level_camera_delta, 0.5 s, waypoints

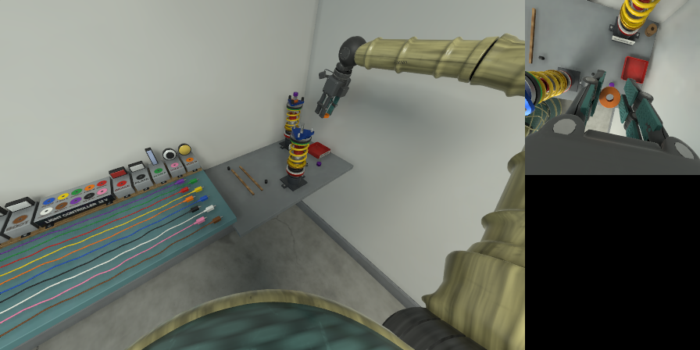R 277 311 778, -13 96 24, 85 -2 52, 34. Base. Camera 1343, 0 67 74, 100 0 0

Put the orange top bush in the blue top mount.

R428452388498500500488 B500500500
